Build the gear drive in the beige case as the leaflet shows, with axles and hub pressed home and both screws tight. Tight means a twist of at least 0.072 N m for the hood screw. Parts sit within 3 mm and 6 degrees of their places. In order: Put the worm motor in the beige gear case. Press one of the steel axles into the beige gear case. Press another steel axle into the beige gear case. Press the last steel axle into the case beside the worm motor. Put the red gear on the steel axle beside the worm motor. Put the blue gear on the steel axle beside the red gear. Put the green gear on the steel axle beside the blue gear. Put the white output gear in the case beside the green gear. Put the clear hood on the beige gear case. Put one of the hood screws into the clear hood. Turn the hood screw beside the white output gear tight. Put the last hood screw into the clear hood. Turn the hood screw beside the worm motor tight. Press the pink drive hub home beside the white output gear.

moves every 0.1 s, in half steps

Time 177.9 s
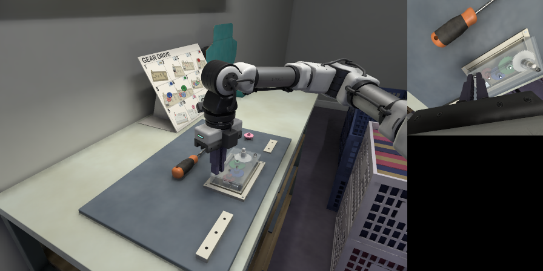C528 R507589376499600499581501558007e590542412

R501500503501616498500
R501500503501616498500
R501502503500616500500
R502502504500616500500
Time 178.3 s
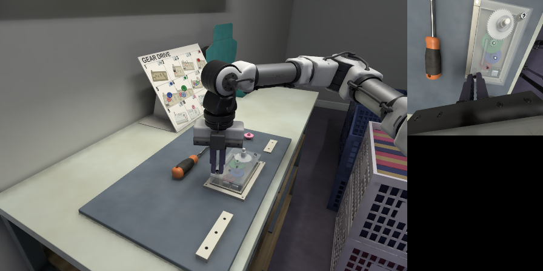C528 R507589376499600500597501478007e590537412

R502500504500614500500
R502500504499614497500
R503502502499616497500
R503502502501616498500
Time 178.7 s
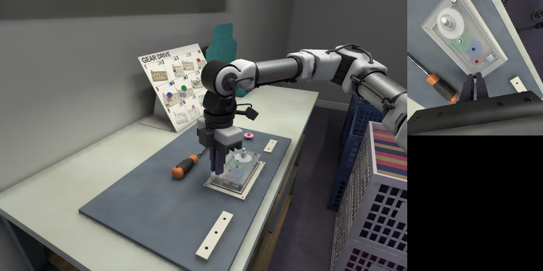C528 R507589376499600500549500413007e591532411

R503500502501614498500
R503502502499614497500
R503502502499616497500
R503502502499616497500
